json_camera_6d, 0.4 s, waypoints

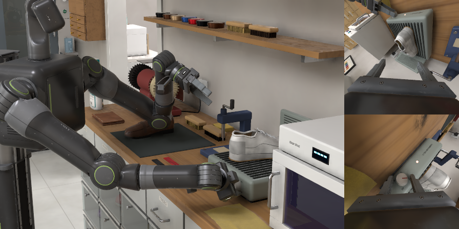R 196 227 1680, 44 24 86, -31 -86 40, 47. L 125 -61 1848, 74 62 -26, 9 30 95, 89. Camera 1574, -1 -96 -27
{"right": {"position": [0.196, 0.227, 1.680], "rotation": [-0.841, 0.443, 0.310, -0.307, -0.864, 0.400], "gripper": 0.047}, "left": {"position": [0.125, -0.061, 1.848], "rotation": [-0.670, 0.724, -0.167, 0.085, 0.298, 0.951], "gripper": 0.089}}

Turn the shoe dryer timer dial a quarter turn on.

{"right": {"position": [0.151, 0.203, 1.633], "rotation": [-0.810, 0.508, 0.295, -0.393, -0.842, 0.370], "gripper": 0.047}, "left": {"position": [0.125, -0.061, 1.848], "rotation": [-0.670, 0.724, -0.167, 0.085, 0.298, 0.951], "gripper": 0.089}}
